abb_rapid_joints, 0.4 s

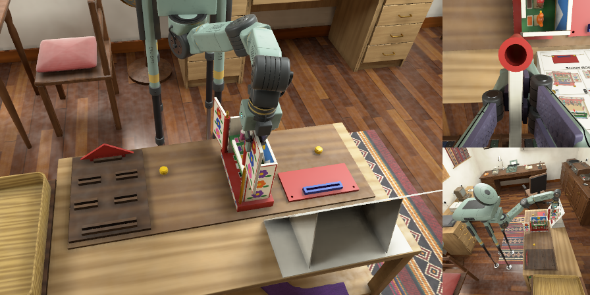R joints -33 121 100 41 60 114 168, 814 108 1089, -13 -1 -99, -2 100 -1, 7. Torso joints 612. Base. Camera 1439 -100 1782, -66 14 -74, 15 99 5
MoveAbsJ [-32.8,121.1,99.5,41.4,60.0,114.2,168.0], vmax, fine, tool0;
g_MoveTo 7.4;
Set_torso [612.3];
Set_base [0.0,0.0,0.0];

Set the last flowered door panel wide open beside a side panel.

MoveAbsJ [-34.4,120.6,99.1,44.3,59.8,112.8,167.0], vmax, fine, tool0;
g_MoveTo 0.0;
Set_base [0.0,0.1,0.0];
